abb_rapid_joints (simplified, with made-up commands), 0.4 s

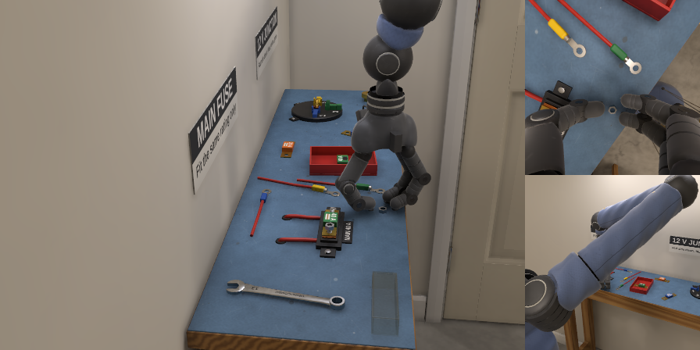R joints 124 28 -120 123 -63 18 -26, 622 -86 8, -1 1 -100, -88 -47 0, 22, tips 0 -23 159, 15 22 161, -15 21 160. Torso joints 517. Camera 617 902 550, 19 -88 -44, -98 -19 -3
MoveAbsJ [123.9,28.0,-119.7,123.1,-63.3,18.3,-26.3], v10, fine, tool0;
g_MoveTo 21.8;
Set_thumb [0.0,-23.0,158.7];
Set_index [15.2,21.6,160.6];
Set_middle [-15.2,21.1,159.6];
Set_torso [516.9];

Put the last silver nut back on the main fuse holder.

MoveAbsJ [123.4,28.0,-119.8,123.2,-63.1,17.6,-26.3], v20, fine, tool0;
g_MoveTo 22.0;
Set_thumb [0.0,-22.9,158.7];
Set_index [15.2,21.7,160.5];
Set_middle [-15.2,21.2,159.6];
